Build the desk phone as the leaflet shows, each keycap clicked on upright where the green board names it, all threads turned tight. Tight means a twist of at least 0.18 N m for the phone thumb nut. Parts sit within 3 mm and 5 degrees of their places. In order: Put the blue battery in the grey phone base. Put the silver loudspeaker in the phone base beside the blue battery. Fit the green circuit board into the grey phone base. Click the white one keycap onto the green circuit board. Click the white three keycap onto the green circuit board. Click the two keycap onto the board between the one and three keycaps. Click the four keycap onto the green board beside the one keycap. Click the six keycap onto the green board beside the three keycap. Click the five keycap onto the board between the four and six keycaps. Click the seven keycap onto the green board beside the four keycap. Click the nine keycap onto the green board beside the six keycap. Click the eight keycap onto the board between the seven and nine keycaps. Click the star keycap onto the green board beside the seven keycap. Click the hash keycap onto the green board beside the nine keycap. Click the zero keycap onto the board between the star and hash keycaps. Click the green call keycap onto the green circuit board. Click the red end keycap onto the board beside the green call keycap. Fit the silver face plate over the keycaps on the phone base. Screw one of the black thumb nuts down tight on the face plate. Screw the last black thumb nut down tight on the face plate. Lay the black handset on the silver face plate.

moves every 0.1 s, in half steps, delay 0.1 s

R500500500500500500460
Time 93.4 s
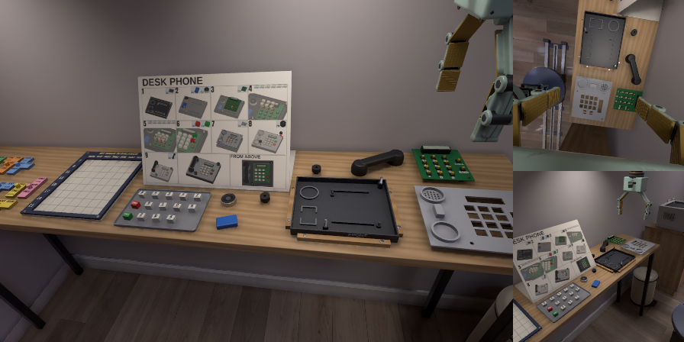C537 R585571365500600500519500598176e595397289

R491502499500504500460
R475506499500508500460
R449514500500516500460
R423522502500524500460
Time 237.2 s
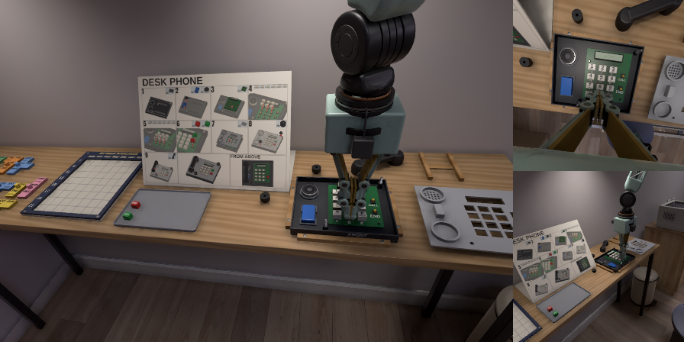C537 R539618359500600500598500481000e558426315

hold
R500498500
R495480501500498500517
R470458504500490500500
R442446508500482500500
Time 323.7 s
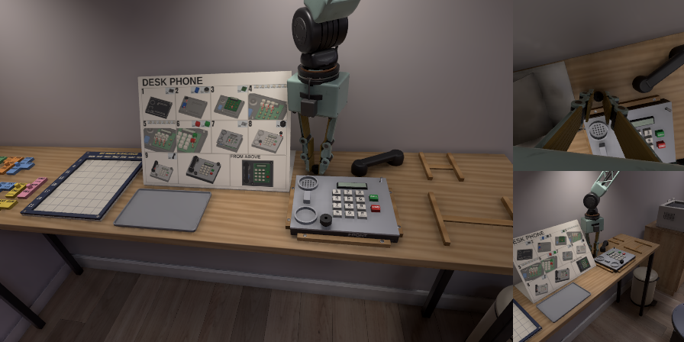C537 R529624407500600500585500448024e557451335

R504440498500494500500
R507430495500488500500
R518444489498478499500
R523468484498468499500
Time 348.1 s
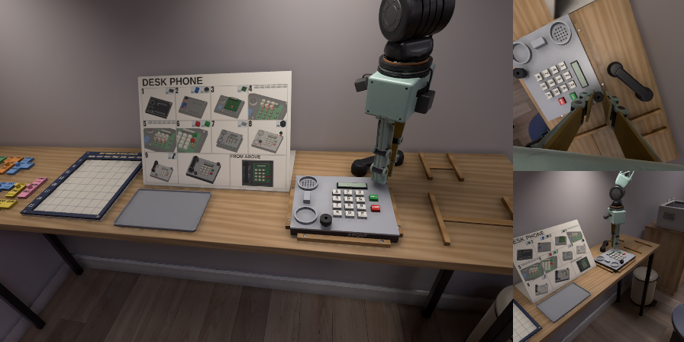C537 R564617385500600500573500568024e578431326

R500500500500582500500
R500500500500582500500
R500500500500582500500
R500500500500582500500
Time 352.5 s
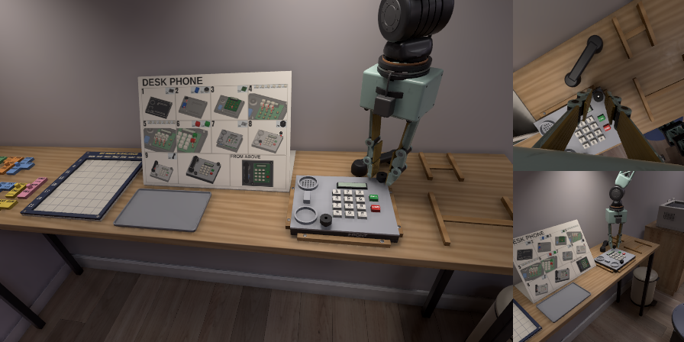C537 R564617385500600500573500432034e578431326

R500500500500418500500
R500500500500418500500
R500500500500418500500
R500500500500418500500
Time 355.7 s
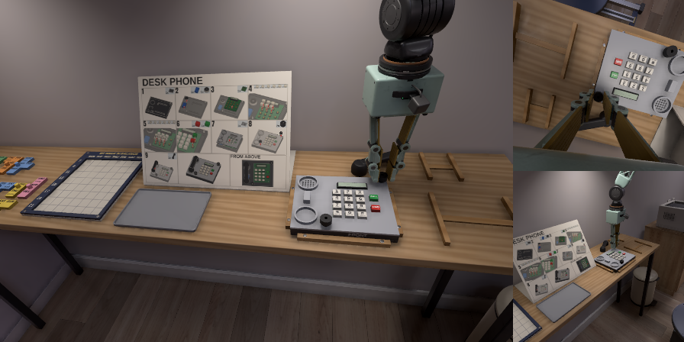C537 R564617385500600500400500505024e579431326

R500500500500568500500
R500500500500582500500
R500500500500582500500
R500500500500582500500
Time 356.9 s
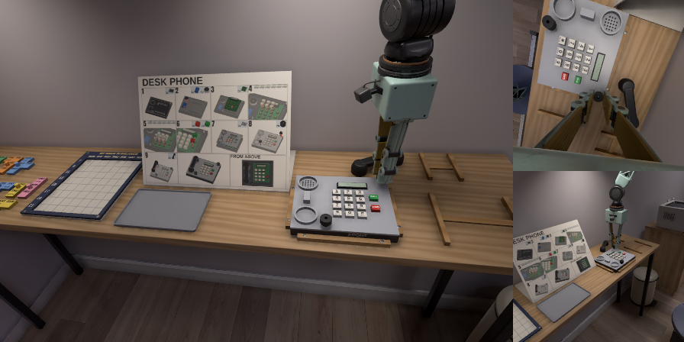C537 R564617385500600500512500599024e579431326

R500500500500582500500
R500500500500582500500
R500500500500582500500
R500500500500582500500
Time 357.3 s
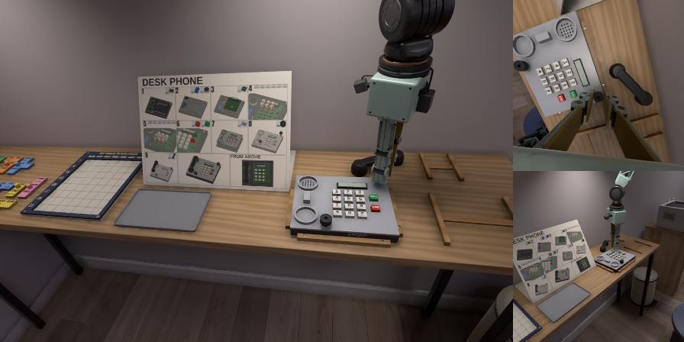C537 R564617385500600500567500575024e578431326

R500500500500582500500
R500500500500582500500
R500500500500582500500
R500500500500582500500
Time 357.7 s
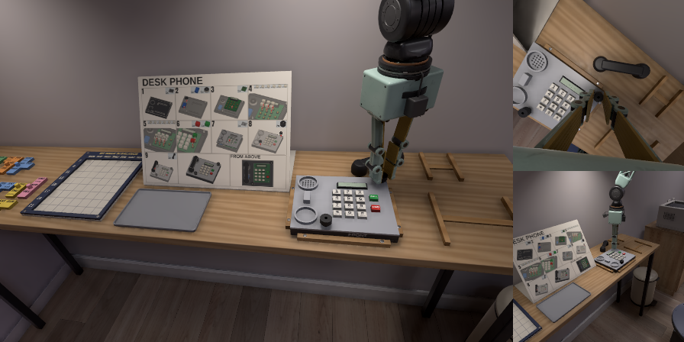C537 R564617385500600500597500523024e578431326

R500500500500582500500
R500500500500582500500
R500500500500582500500
R500500500500582500500
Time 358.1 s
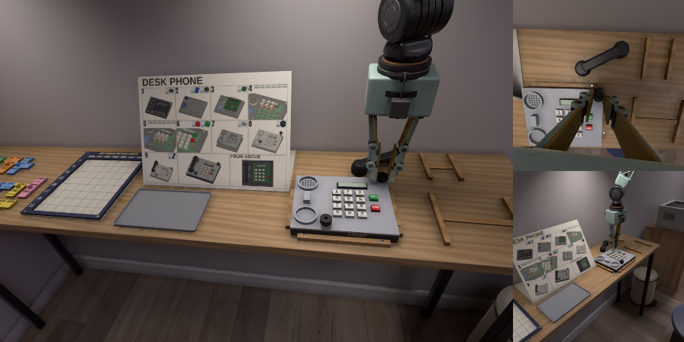C537 R564617385500600500593500463024e578431326

R500500500500584500500
R500500500500584500500
R500500500502582501500
R500500500502582501500
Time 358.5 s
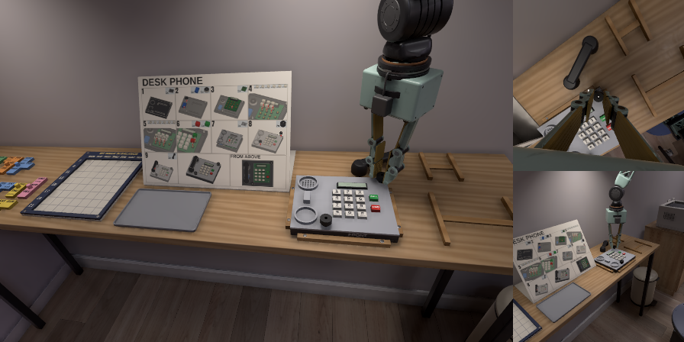C537 R564617385501600500555499416024e578431326

R500500500500582500500
R500500500500582500500
R500500500500582500500
R500500500500582500500
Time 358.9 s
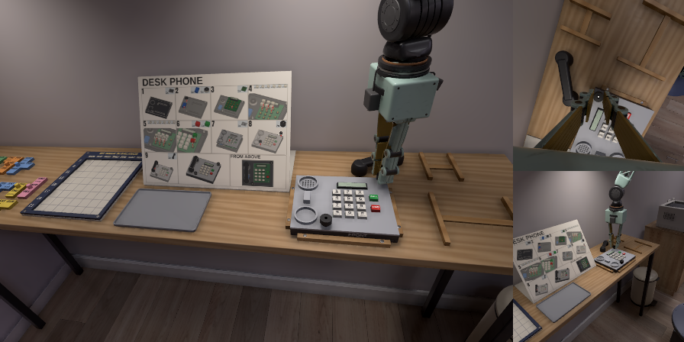C537 R564617385500600500498500400024e578431326

R500500500500582500500
R500500500502582501500
R500500500502584501500
R500500500500582500500
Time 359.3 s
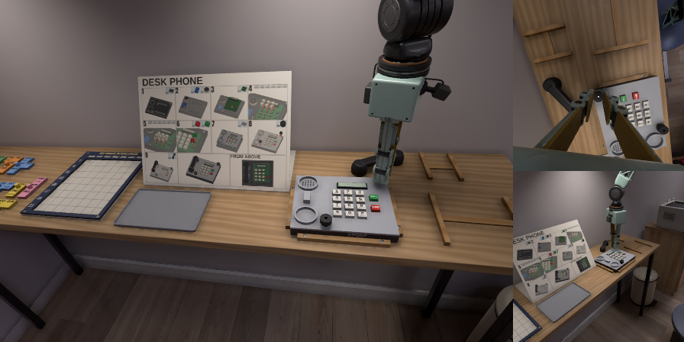C537 R564617385500600500441500419024e578431326

R500500500498566499500
R500500500500536500500
hold
hold
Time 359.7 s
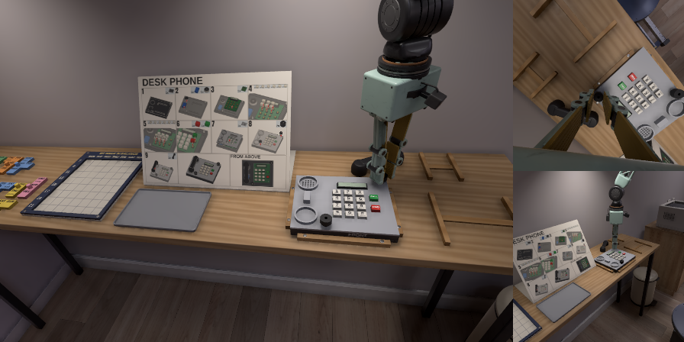C537 R564617385500600500411500454024e578431326

R499500502498500499510
hold
hold
hold
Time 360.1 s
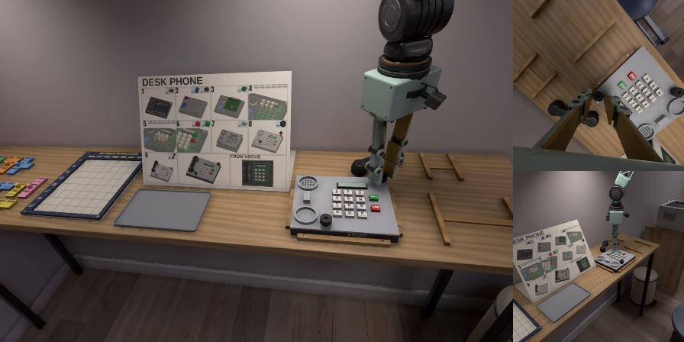C537 R564617385500600500411500455034e578431326

R501500498500496500500
R501500498500468500500
R500500500500438500500
R500500500500420500500
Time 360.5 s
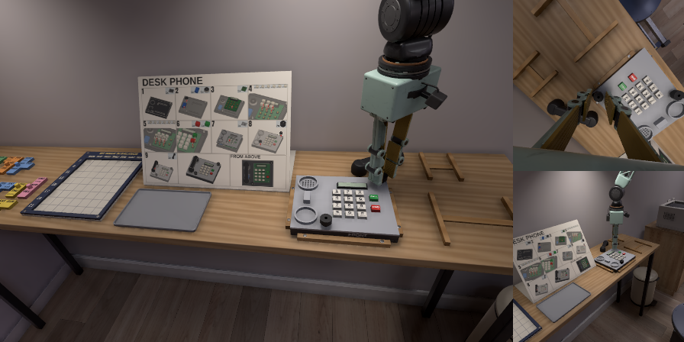C537 R565617385500600500415500447034e578431326

R500500500500418500500
R500500500500418500500
R500500500500418500500
R500500500500418500500
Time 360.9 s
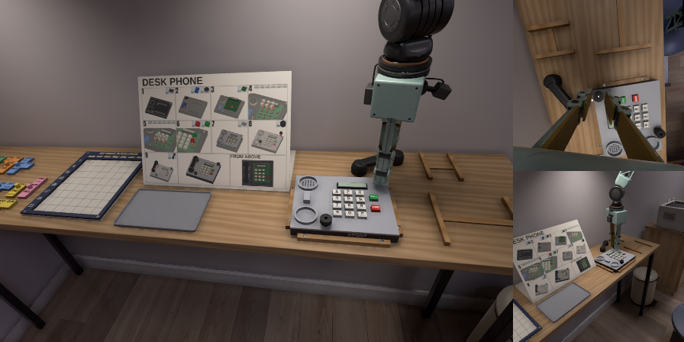C537 R564617385500600500460500408034e578431326

R500500500500418500500
R500500500500418500500
R500500500500416500500
R500500500500418500500
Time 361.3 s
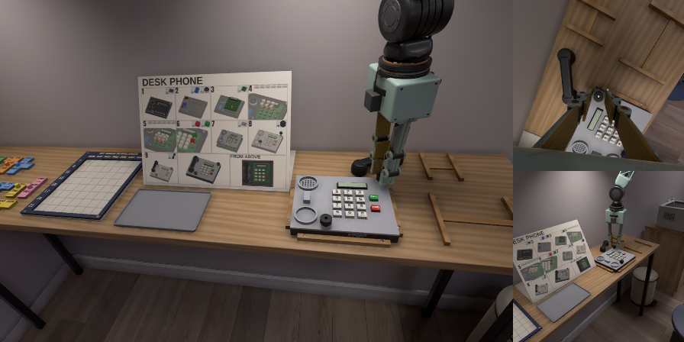C537 R564617385500600500519500402034e578431326

R500500500500418500500
R500500500500418500500
R500500500500418500500
R500500500500418500500
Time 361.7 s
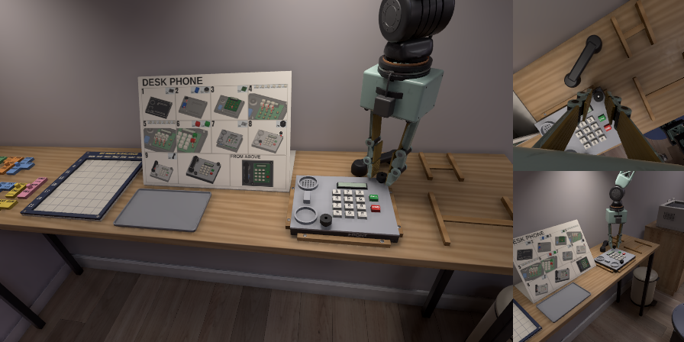C537 R564617385500600500572500431034e578431326

R500500500500418500500
R500500500500418500500
R500500500501418498500
R500500500501418498500
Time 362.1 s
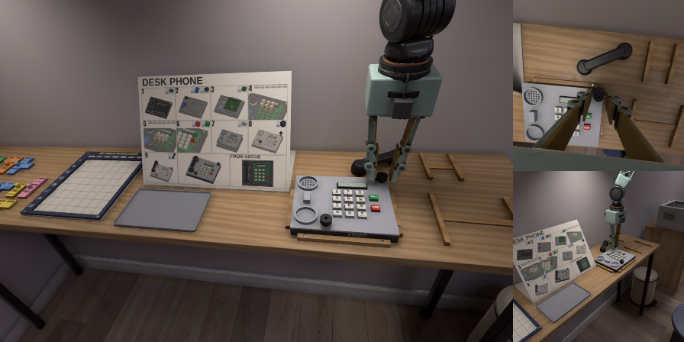C537 R564617385500600500599500484034e579431326

R500500500500418500500
R500500500500416500500
R500500500500418500500
R500500500500418500500
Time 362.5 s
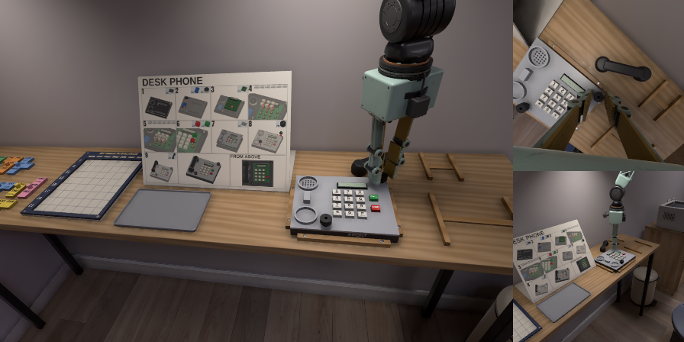C537 R564617385500600501590500544034e579431326

R502500501500418500500
R500500500500418500500
R500500500500418500500
R500500500501418498500
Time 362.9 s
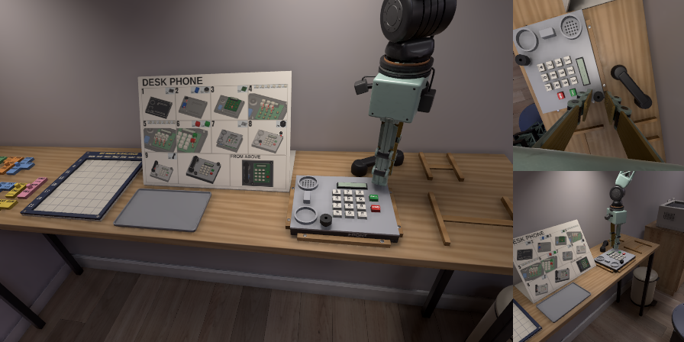C537 R564617385499600500549500587034e579431326

R500500500501418498500
R498500499500418500500
R500500500500418500500
R500500500500418500500
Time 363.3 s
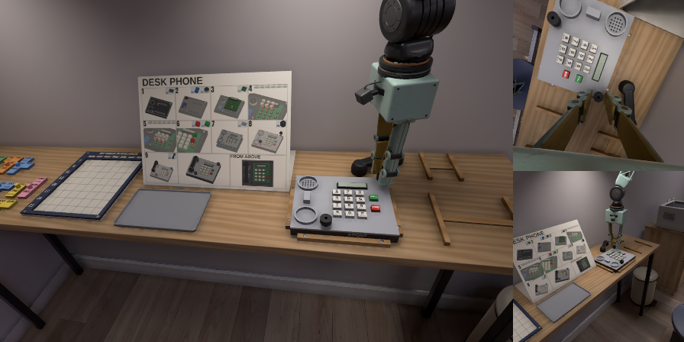C537 R564617385500600500490500600034e578431326

R500500500500418500500
R500502500500418500500
R500500500500418500500
R500498500500418500500
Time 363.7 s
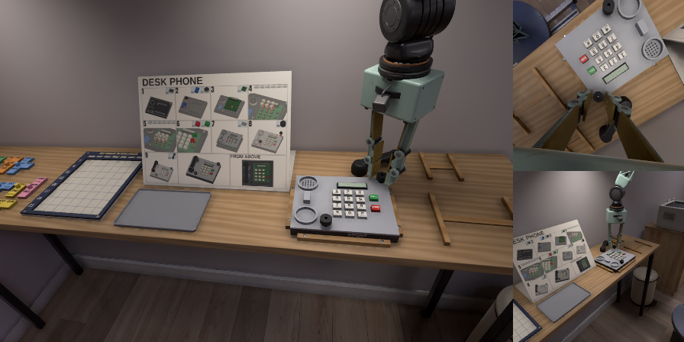C537 R564617385500600500435500576034e579431326

R500500500500416500500
R500500500500418500500
R500500500500426500500
R500500500500456500500
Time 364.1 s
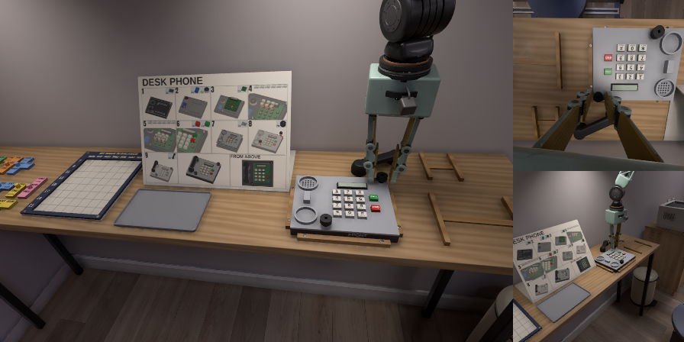C537 R564617385500600500403500524034e579431326

hold
R500500500500498500500
R500500500500500500479
hold
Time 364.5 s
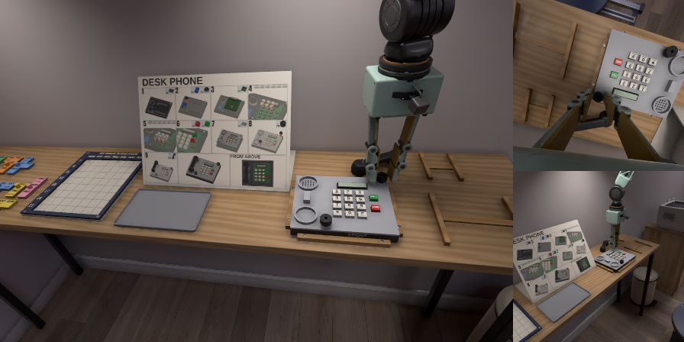C537 R564617385500600500400500504034e579431326

hold
hold
hold
hold
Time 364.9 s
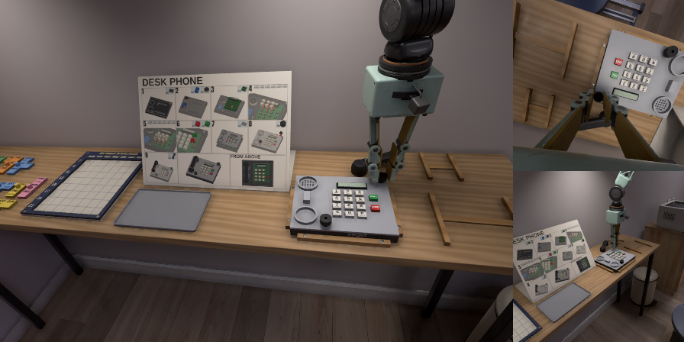C537 R564617385500600500400500505024e579431326

R500500500500508500500
R500500500500538500500
R500500500500568500500
R500500500500582500500
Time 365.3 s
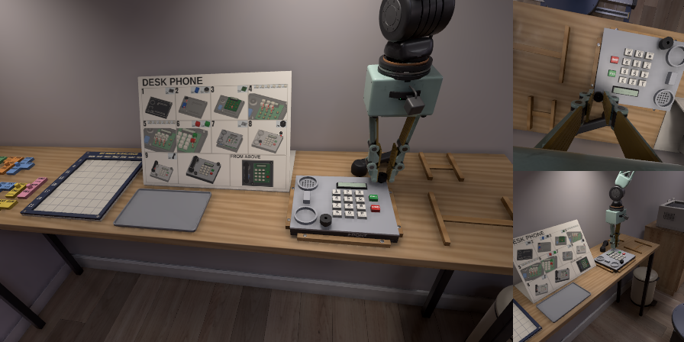C537 R564617385500600500403500523024e579431326

R500500500500584500500
R500500500500584500500
R500500500500584500500
R500500500500584500500
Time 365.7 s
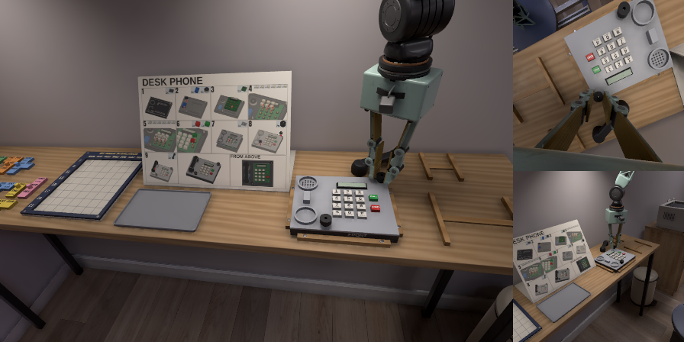C537 R564617385500600500434500575024e578431326

R502500501500584500500
R502500501500584500500
R502500501500584500500
R500500500500584500500
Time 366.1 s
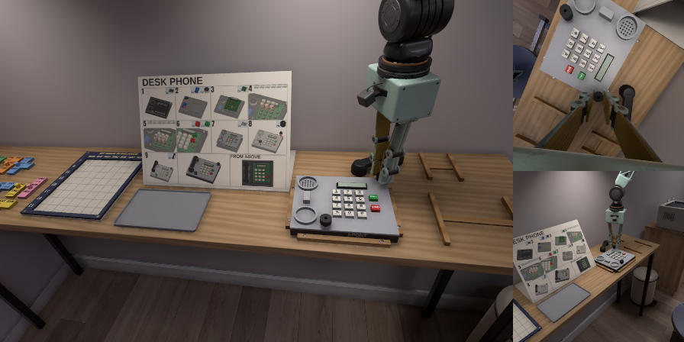C537 R564617385500600500490500600024e578431326

R500500500500584500500
R500500500500584500500
R503500499500584500500
R503500499500582500500
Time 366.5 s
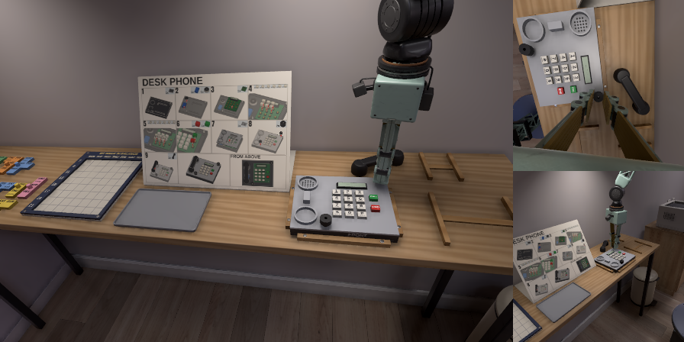C537 R564617385500600500550500587024e578431326

R501500498500584500500
R500500500500584500500
R500500500500584500500
R500500500500584500500
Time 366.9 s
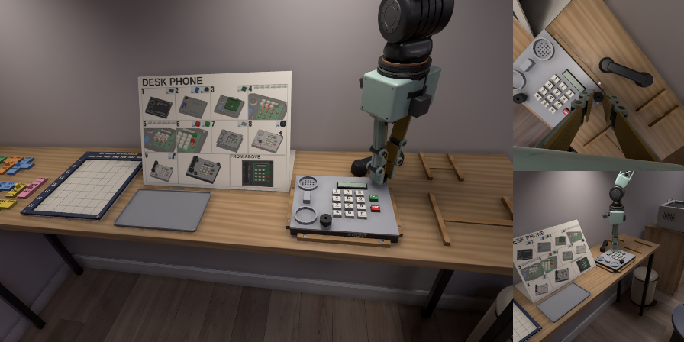C537 R564617385500600500591500541024e578431326

R500500500500582500500
R500500500500582500500
R500500500500584500500
R500500500502586501500
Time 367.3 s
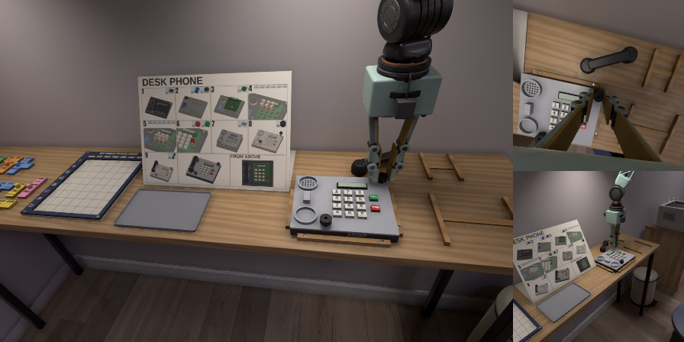C537 R564617385501600500598499481024e578431326

R500500500502584501500
R500500500500582500500
R500500500499584502500
R500500500499584502500
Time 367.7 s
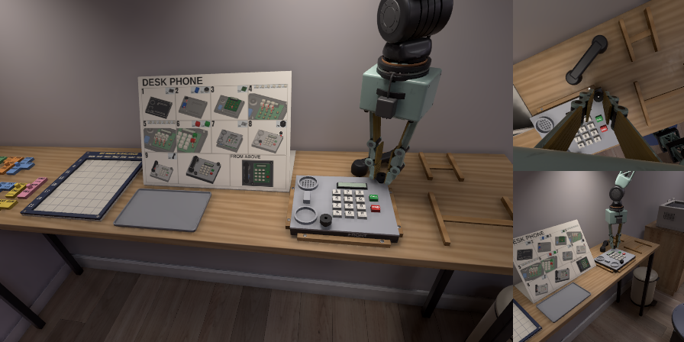C537 R564617385501600500569499428024e578431326

R500500500500584500500
R500500500500584500500
R500500500500584500500
R500500500500586500500
